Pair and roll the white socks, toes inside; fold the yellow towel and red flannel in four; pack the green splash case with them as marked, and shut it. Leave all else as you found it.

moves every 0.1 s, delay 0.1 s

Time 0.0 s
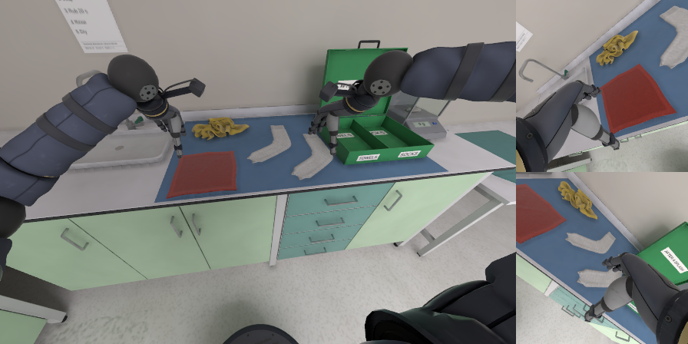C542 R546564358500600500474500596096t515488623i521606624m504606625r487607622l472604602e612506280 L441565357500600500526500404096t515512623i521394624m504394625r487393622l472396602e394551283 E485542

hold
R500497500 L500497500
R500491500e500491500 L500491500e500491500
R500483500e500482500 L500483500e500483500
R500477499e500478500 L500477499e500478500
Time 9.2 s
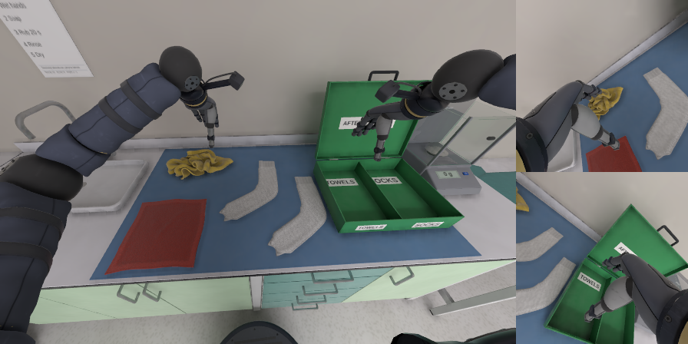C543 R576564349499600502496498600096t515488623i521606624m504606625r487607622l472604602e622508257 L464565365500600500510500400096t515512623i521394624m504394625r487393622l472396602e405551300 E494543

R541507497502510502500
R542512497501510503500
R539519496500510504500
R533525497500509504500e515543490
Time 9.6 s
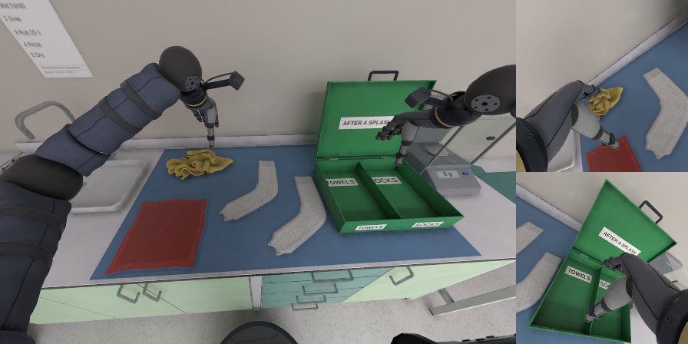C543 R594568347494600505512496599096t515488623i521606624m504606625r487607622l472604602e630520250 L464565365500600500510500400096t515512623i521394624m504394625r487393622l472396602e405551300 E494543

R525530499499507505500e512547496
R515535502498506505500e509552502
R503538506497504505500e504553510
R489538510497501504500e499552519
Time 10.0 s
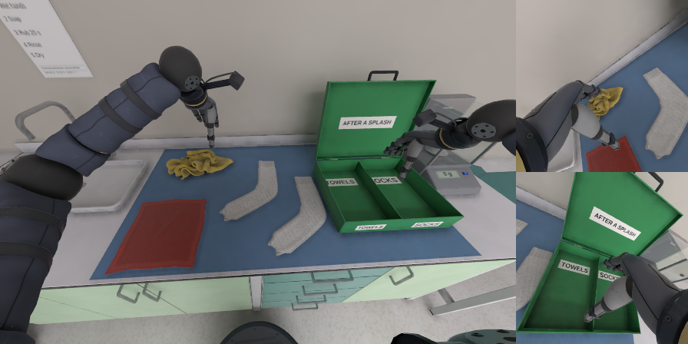C543 R602582348486599504522499598096t515488623i521606624m504606625r487607622l472604602e635541247 L464565365500600500510500400096t515512623i521394624m504394625r487393622l472396602e405551300 E494543

R477536514497498503500e494550524
R465530519498495502500e488544533
R457525520498494500500e483539538
R451517521499493498500e480529540
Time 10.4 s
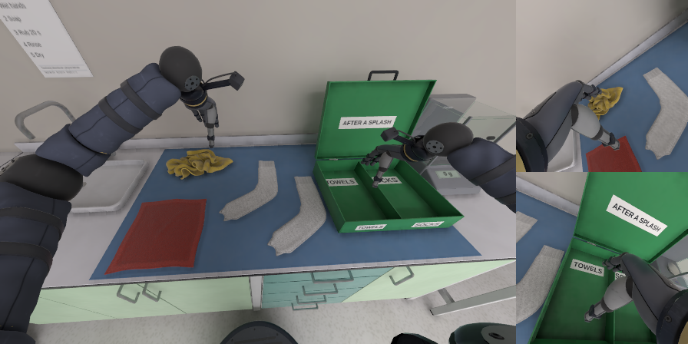C543 R588598355482598498517505599096t515488623i521606624m504606625r487607622l472604602e631567263 L464565365500600500510500400096t515512623i521394624m504394625r487393622l472396602e405550300 E494543

R448510521501491497500e477522541
R447504520502491496500e475517540
R448499517502491495500e474509539
R452494515503492494500e475502536
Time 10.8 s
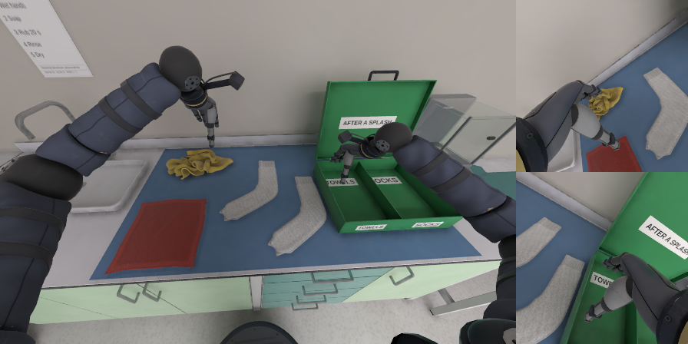C543 R568601363487599498505503600096t515488623i521606624m504606625r487607622l472604602e623574276 L464565365500600500510500400096t515512623i521394624m504394625r487393622l472396602e405551300 E494543

R458492512504493494500e476501531
R464492509503493494500e480498525
R471492506503494495500e484497519
R479493504503496496500e488496514
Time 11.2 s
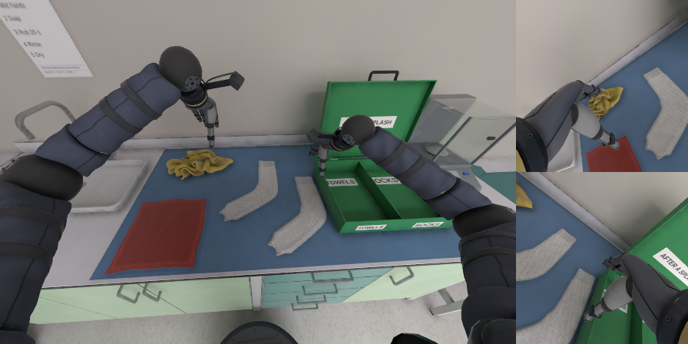C543 R551597369497600501494499600096t515488623i521606624m504606625r487607622l472604602e613574290 L464565365500600500510500400096t515512623i521394624m504394625r487393622l472396602e405551300 E494543

R487496502502498498500
R495498501
hold
hold
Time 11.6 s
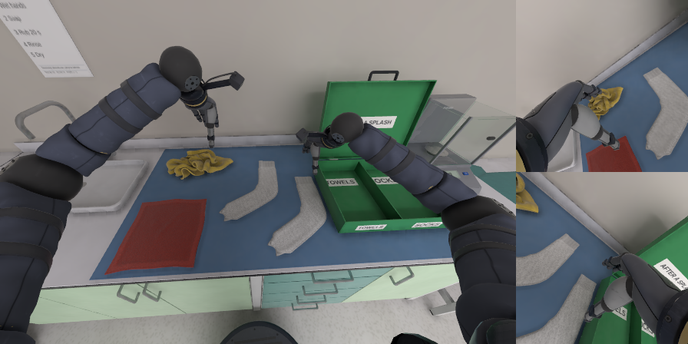C543 R546596370500600504491496600096t515488623i521606624m504606625r487607622l472604602e609573295 L464565365500600500510500400096t515512623i521394624m504394625r487393622l472396602e405550300 E494543

R501502501t500501500i500499500r500499500l500499500 L505505495500502500500t500499500i500501500m500501500r500501500l500501500
R501504504t500506502i500497501m500498500r500495500l500497502 L510512489500505500500t500497501i500503501m500504500r500504500l500503502
R501508507499499500500t500502501m500497500r500497500l500498501 L518521482500510500500t500492502i500505501l500502501
R501512509t500507502i500495501m500499500r500494500l500495503 L525528475501513500500t500494501i500505501m500504500r500503500
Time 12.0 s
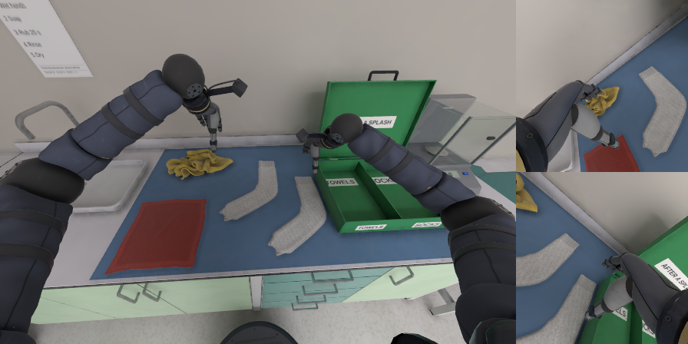C543 R547597371500600503491497600096t515491624i521604625m504605625r488603622l472603603e609573295 L467568362500600500504500400096t515510624i521396625m504396625r488396622l472397603e405552300 E494543

R502515511499500500500t500513503i500492502m500498501 L530533471501515500500t500496501i500502501m500501500r500504500l500503502
R503515512499500500500t500504500i500495500m500493500r500495500l500496502 L532535469500516499500t500493501i500504501m500502500r500507500l500504502
R503514512i500497500m500490500r500495500l500497501 L532535468500516499500t500497500i500504500m500505500r500505500
R503515512499500499500t500500498i500495499m500489499r500495500l500496502 L532535468500516500500i500503499r500505500l500503501
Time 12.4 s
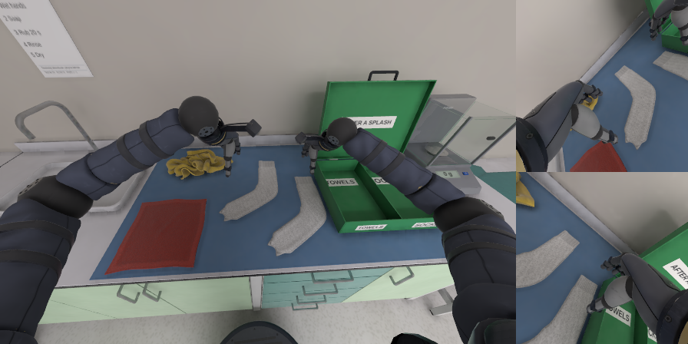C543 R548604376499600501490499600084t515498625i521596626m504598625r488597622l472596607e606576296 L482585347500600501478501402084t515501625i521403626m504400625r488403622l472403606e404565298 E494543

R502515512t500501499i500497499m500495500r500495500 L532535468500517500500t500500499i500501499m500505500r500504500l500503501e505519498
R502515512499499500500t500507500i500494500m500495500r500495500l500494502 L532535468500517500500t500498499i500503499m500505500r500505500l500501501e506519498
R503515511t500505500i500496500m500495500r500495500l501496501 L532535468500516499500t500497500i500505500m500505500r500505500l500504502e509521498
R503515511t500508500i500495500m500495500r500495500l501493501 L532536468500516499500t500496500i500505500m500505500r500505500l500507502e511522498
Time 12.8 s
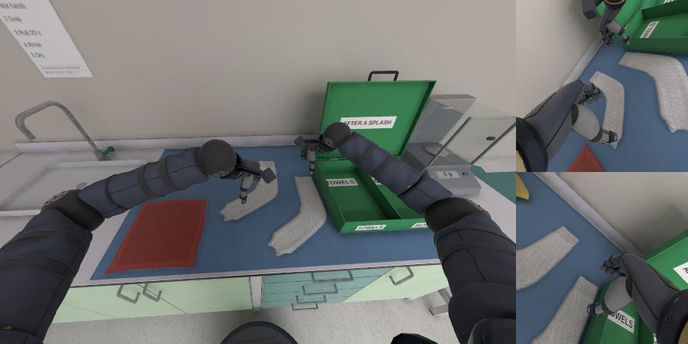C543 R549610381500600499490501599074t515502625i521591626m504591625r488591622l472591609e604577297 L495599335500600502457502410079t515500624i521406625m504406625r488408622l472405607e406571297 E494543

R502515512499500500500t500504500i500496500m500495500r500495500l500495501 L532535469501516500500t500495500i500506500m500505500r500505500l500505502
R502514512t500507500i500492500m500495500r500495500l500494500 L532535469501516500500t500492500i500506500m500505500r500505500l500505501
R502513511t500504500i500495500m500495500r500495500l500495500 L530534470500515499500t500496500i500506500m500505500r500505500l500504500
R502513510499499500500t500504500i500496500m500495500r500495500l500496500 L527531472500514499500t500496500i500506500m500505500r500505500l500504500
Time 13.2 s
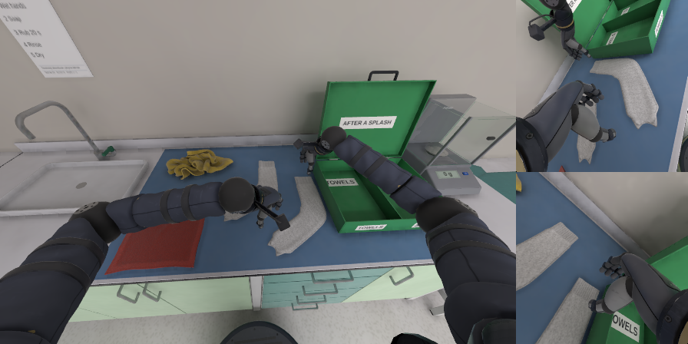C543 R550617386500600498489502599060t515509625i521583626m504584625r488585622l473583609e601579298 L509614321501600502437503423065t515493625i521414625m504412625r488414622l472413610e412581297 E494543

R502510508t500504500i500495500m500495500r500495500l500497500 L521523479500511500500t500496500m500505500l500502500
R501506505t500504500m500495500r500495500 L513514487500507500500m500504500l500501500
Rt500504500 L506507494i500502500m500501500
Ri500498500m500499500 Lt500491500i500505500m500502500
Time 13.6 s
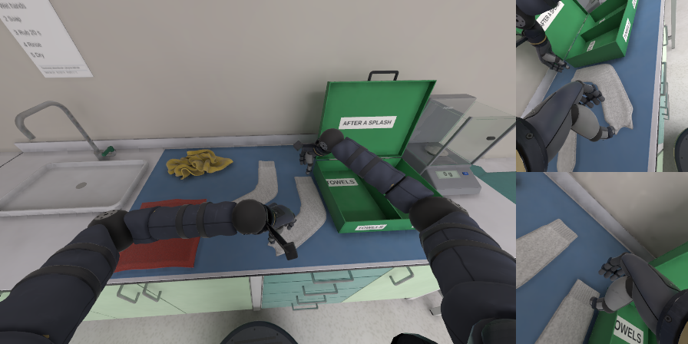C543 R551621389500600497488503599049t515514625i521578626m504578625r488579622l473580609e598580300 L517623313502600502426503433056t516489625i521418625m504418625r488418622l472416609e417587296 E494543

Rt500509499i500495499m500497499 Lt500498500i500502500m500501500
R500500500t500501500i501500500m499500500 Lt500501500i500499500
Ri500502500m500501500 Li500497500
Rm500501500
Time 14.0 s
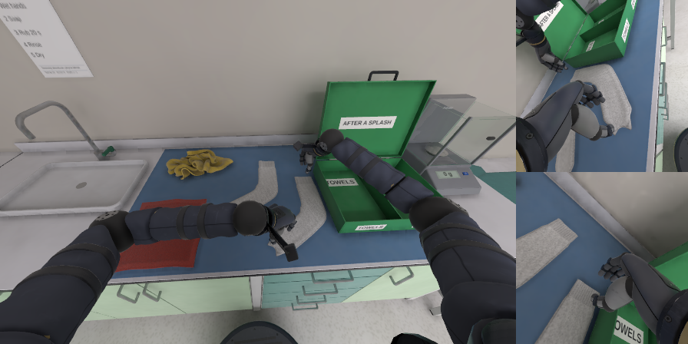C543 R551621389500600497489503599043t515519624i521575625m504577625r488578622l473580609e599580300 L517624313502600502426503432052t515486625i521420625m504419625r488418622l472416609e418588295 E494543

R500504499i500501500 L500503499
R500511499 L500508498
R501520498 L501516498
R501528497 L501523498e499509495
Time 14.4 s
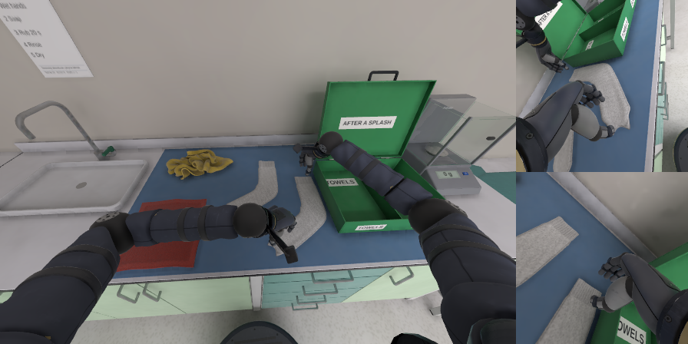C543 R551624389500600497488503599046t515516624i521577625m504577625r488578622l473580609e598581299 L517626312502600502426503432054t515488625i521419625m504419625r488418622l472416609e418589295 E494543

R501530497 L501525497
R500526498 L501522498
R499517499e499503499 L500517499
R499510499 L500511500
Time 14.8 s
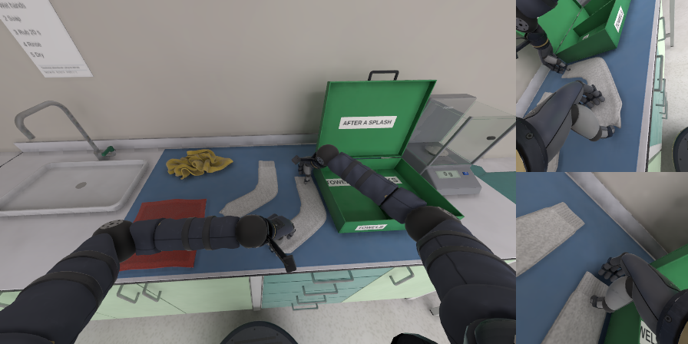C543 R551636388500600497489503599046t515516624i521577625m504577625r488578622l473580609e598586297 L518636311502600502426503432054t515488625i521419625m504419625r488418622l472416609e417593292 E494543

R500507499 L499508499
hold
hold
hold
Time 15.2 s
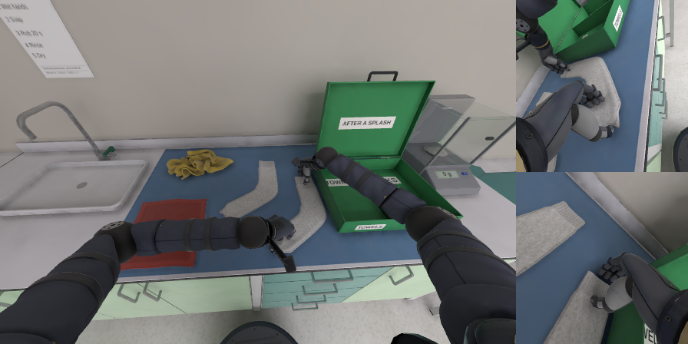C543 R551636389500600498489502599046t515516624i521577625m504577625r488578622l473580609e598586298 L518636312502600502426503432054t514487624i521419625m504419625r488418622l472416609e418594293 E494543

Rt500501500i500499500 L499507501t501499500i500501500m500501500r500501500l500501500
R500506499t500502500i500497500m500498500r500498500l500498500 L500507502t501497500i500503500m500503500r500503500l500503500
R501506498t501506499i500498500m500499500r500495500l500495500 Lt501494500m500501500r500506500l500506500
R501505498t501512499i500494500m500498500r500495500 L501506502t501487499i500506500m500503500
R501504497t502518497i500490499m500497500r500496500l500497500 L501505503501499499500t502480497i500509499m500504499
